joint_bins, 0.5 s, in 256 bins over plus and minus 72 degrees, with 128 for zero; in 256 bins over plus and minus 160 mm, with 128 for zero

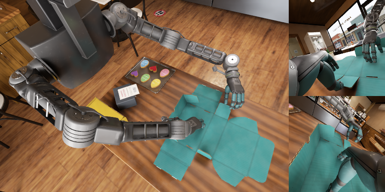R joints 93 3 -130 66 -35 23 134, 578 93 16, 1 2 -100, 27 96 2, 96, tips 15 -13 123, 21 106 124, 4 106 125, -13 107 122. L joints 38 36 -24 54 113 -60 -70, 670 309 55, 21 -54 -81, -63 56 -54, 43, tips 14 -15 124, 21 -74 125, 4 -74 125, -12 -75 122. Torso joints 324. Base. Camera 698 -240 839, -44 36 -82, 77 63 -14

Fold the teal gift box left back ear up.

128 128 128 128 128 128 128 255 128 128 128 128 128 128 128 129 127 128 128 128 128 129 123 140 126 136 139 81 129 125 128 128 128 128 128 128 128 128 128 128 129 128 128 128
